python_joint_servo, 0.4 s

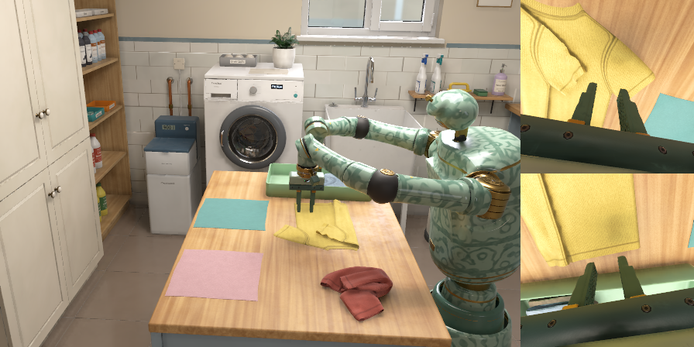R joints 110 29 -84 82 -129 123 -81, 584 -150 98, 0 0 -100, 100 5 0, 30. L joints 112 15 -88 65 136 -119 3, 617 86 102, 0 -1 -100, 100 3 0, 30. Torso joints 211. Base. Camera 681 1539 778, 5 -93 -36, -100 -6 1
right.servo_j([1.916, 0.497, -1.469, 1.439, -2.244, 2.142, -1.415])
right.gripper.move(0.030)
left.servo_j([1.959, 0.254, -1.535, 1.139, 2.373, -2.077, 0.054])
left.gripper.move(0.030)
torso.move(0.211)
base.move(0.000, 0.000, 0.000)

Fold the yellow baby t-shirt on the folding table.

right.servo_j([1.916, 0.498, -1.469, 1.441, -2.244, 2.143, -1.414])
left.servo_j([1.960, 0.255, -1.535, 1.141, 2.374, -2.076, 0.056])
base.move(0.019, 0.000, 0.000)
